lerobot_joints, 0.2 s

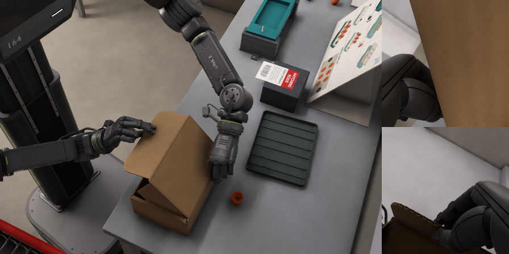R joints 5 21 -66 89 -135 -62 143, 389 38 184, 87 48 -3, 3 1 100, 0, tips 13 34 104, 20 44 106, 4 45 105, -8 36 47, -18 35 42. L joints 35 29 -50 70 -79 42 98, 560 77 84, 26 -32 -91, -20 91 -37, 0, tips 12 -34 105, 20 -40 105, 5 -41 105, -8 -34 53, -18 -33 48. Torso joints 902. Base. Camera 797 -353 989, -34 46 -82, 80 60 0
{"right_j1.pos": 5.4, "right_j2.pos": 21.2, "right_j3.pos": -66.5, "right_j4.pos": 89.3, "right_j5.pos": -134.5, "right_j6.pos": -62.2, "right_j7.pos": 142.8, "right_grip.pos": 0, "right_thumb_x.pos": 13.1, "right_thumb_y.pos": 33.6, "right_thumb_z.pos": 103.5, "right_index_x.pos": 20.3, "right_index_y.pos": 44.1, "right_index_z.pos": 106.1, "right_middle_x.pos": 4.5, "right_middle_y.pos": 45.3, "right_middle_z.pos": 105.0, "right_ring_x.pos": -8.1, "right_ring_y.pos": 36.0, "right_ring_z.pos": 46.8, "right_little_x.pos": -18.2, "right_little_y.pos": 35.0, "right_little_z.pos": 42.4, "left_j1.pos": 35.1, "left_j2.pos": 28.7, "left_j3.pos": -49.6, "left_j4.pos": 69.7, "left_j5.pos": -79.1, "left_j6.pos": 42.0, "left_j7.pos": 97.7, "left_grip.pos": 0, "left_thumb_x.pos": 12.3, "left_thumb_y.pos": -33.9, "left_thumb_z.pos": 104.9, "left_index_x.pos": 19.6, "left_index_y.pos": -40.2, "left_index_z.pos": 104.9, "left_middle_x.pos": 4.9, "left_middle_y.pos": -41.4, "left_middle_z.pos": 105.0, "left_ring_x.pos": -8.4, "left_ring_y.pos": -34.2, "left_ring_z.pos": 53.0, "left_little_x.pos": -18.2, "left_little_y.pos": -33.4, "left_little_z.pos": 47.8, "t1.pos": 902.2, "forward.pos": 0.0, "left.pos": 0.0, "turn_left.pos": 0.0}

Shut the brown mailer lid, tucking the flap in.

{"right_j1.pos": 6.1, "right_j2.pos": 18.8, "right_j3.pos": -66.5, "right_j4.pos": 84.4, "right_j5.pos": -134.7, "right_j6.pos": -64.4, "right_j7.pos": 143.6, "right_grip.pos": 0, "right_thumb_x.pos": 13.6, "right_thumb_y.pos": 38.0, "right_thumb_z.pos": 101.5, "right_index_x.pos": 19.3, "right_index_y.pos": 42.1, "right_index_z.pos": 105.6, "right_middle_x.pos": 4.5, "right_middle_y.pos": 42.4, "right_middle_z.pos": 104.0, "right_ring_x.pos": -8.2, "right_ring_y.pos": 35.8, "right_ring_z.pos": 46.7, "right_little_x.pos": -17.9, "right_little_y.pos": 35.0, "right_little_z.pos": 42.3, "left_j1.pos": 36.2, "left_j2.pos": 27.6, "left_j3.pos": -49.5, "left_j4.pos": 67.4, "left_j5.pos": -78.1, "left_j6.pos": 44.2, "left_j7.pos": 95.7, "left_grip.pos": 0, "left_thumb_x.pos": 13.0, "left_thumb_y.pos": -38.0, "left_thumb_z.pos": 103.1, "left_index_x.pos": 19.6, "left_index_y.pos": -40.0, "left_index_z.pos": 105.2, "left_middle_x.pos": 5.1, "left_middle_y.pos": -40.0, "left_middle_z.pos": 104.9, "left_ring_x.pos": -8.4, "left_ring_y.pos": -34.3, "left_ring_z.pos": 53.0, "left_little_x.pos": -17.7, "left_little_y.pos": -33.4, "left_little_z.pos": 47.2, "t1.pos": 902.0, "forward.pos": 0.0, "left.pos": 0.1, "turn_left.pos": 0.0}
